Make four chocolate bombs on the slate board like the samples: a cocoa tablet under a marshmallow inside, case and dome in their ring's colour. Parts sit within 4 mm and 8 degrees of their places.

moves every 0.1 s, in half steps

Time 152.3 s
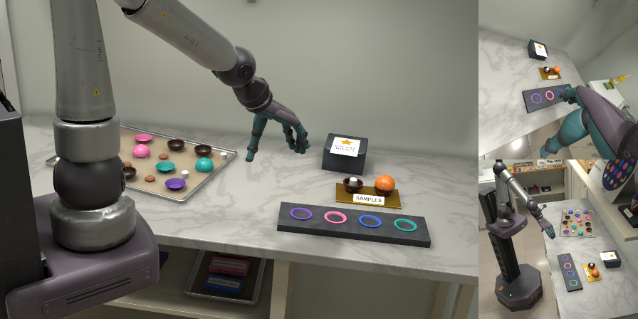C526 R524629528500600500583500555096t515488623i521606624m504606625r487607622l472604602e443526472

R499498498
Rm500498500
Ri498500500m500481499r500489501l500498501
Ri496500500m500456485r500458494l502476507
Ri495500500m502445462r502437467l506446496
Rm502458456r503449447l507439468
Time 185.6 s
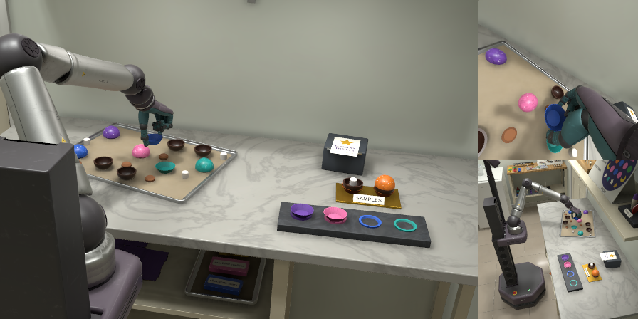C526 R449666620500600500544500590035t515513624i515581626m506544574r490540566l478539559e396582524

R622482434500506500500e563462486
R622484434500506500500
R622486434500506500500
R621488432500506500500
R621490432
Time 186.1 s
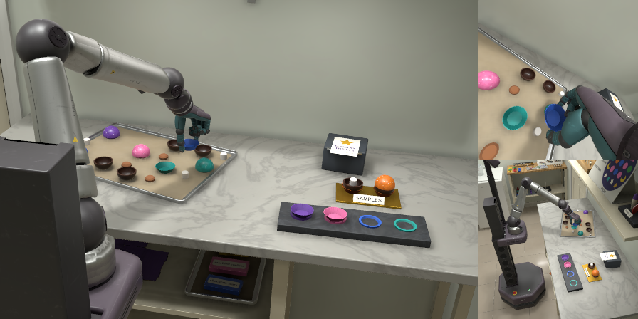C526 R475663606500600500548500588035t515513624i515581626m506544574r490540566l478539559e412574521

R622490434500506500500e566484496
R622492434e563490501
R622492434499506498500e562496504
R620494435500506500500e566498502
R620494435500506500500e567502506
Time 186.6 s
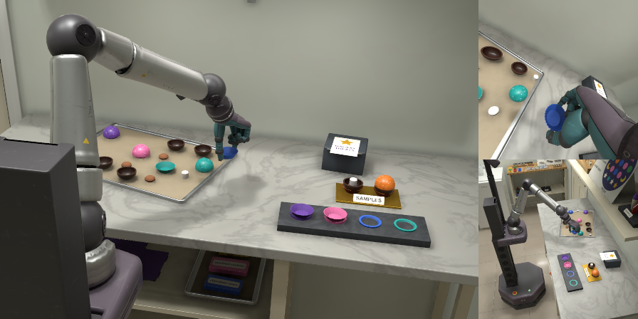C526 R499662594500600500551500586035t515513624i515581626m506544574r490540566l478539559e426571521

R619496433500506500500
R621498432
R621502432500506500500
R622502434
R620504435500506500500e576526516
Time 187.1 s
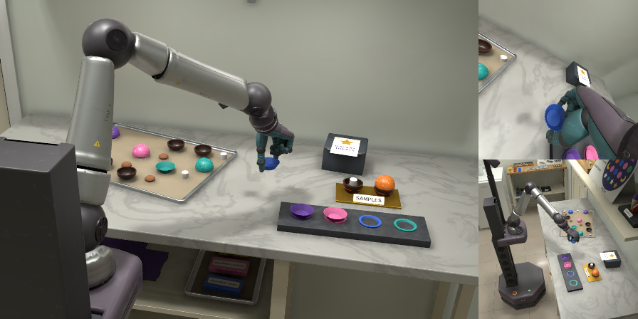C526 R529662578500600500555500583035t515513624i515581626m506544574r490540566l478539559e443573523

R620504435e579530517
R619506433500506500500e582534514
R620508435502506499500e587538508
R619512433502506499500
R617516434501506497500
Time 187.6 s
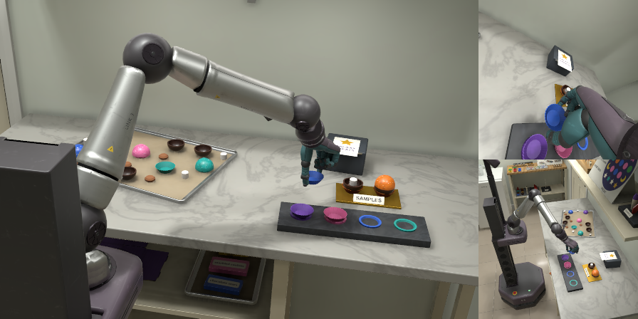C526 R553663566499600500558500581035t515513624i515581626m506544574r490540566l478539559e462581525

R617518434499506498500
R616524436500506500500
R612530437
R603538442502504499500e591566482
R582542453501504497500
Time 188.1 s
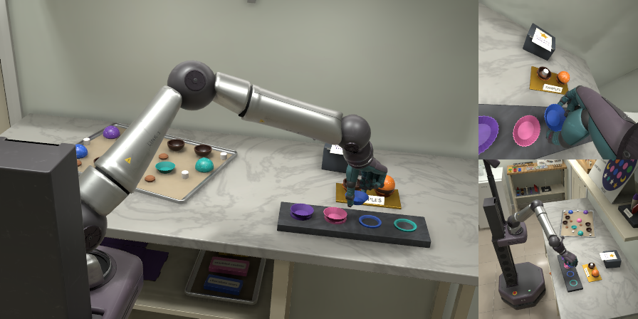C526 R579669552499600500561501579035t515513624i515581626m506544574r490540566l478539559e483594522

R553546469
R526538483
R508522493
hold
hold
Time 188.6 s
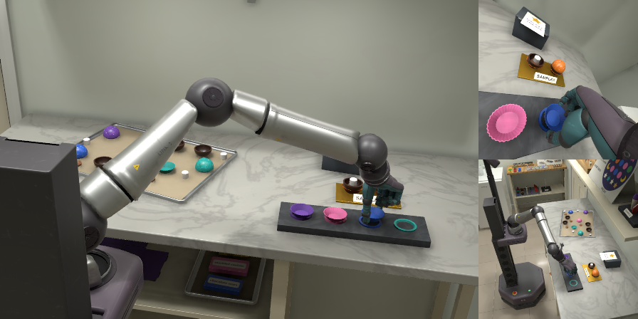C526 R589677547500600500562500578035t515513624i515581626m506544574r490540566l478539559e490600521

hold
hold
hold
R494496500
hold
